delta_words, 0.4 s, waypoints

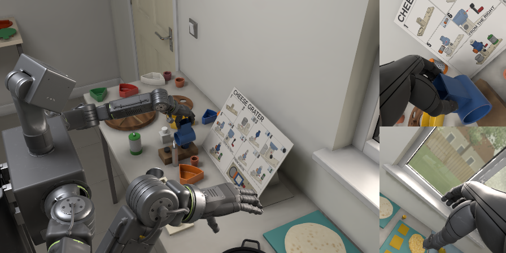R 72 594 527, 38 91 15, 83 -41 38, 72, tips 13 -3 105, 18 82 105, 3 81 105, -10 82 102, -24 82 89. L -41 993 1382, -2 98 20, -90 7 -43, 41, tips 14 -13 104, 17 -66 105, 3 -66 105, -11 -65 103, -24 -61 92. Base. Camera 1151, -1 59 81, 100 2 0

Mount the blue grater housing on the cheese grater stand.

R right 37 down 65 away 86 tipnear 5 ccw 10 close 1t500500500i500499500m500500500r500500500l500500500 L left 3 up 73 near 8 cw 11 close 15t500463488i500521495m501511497r501506499l500500500 B500500500
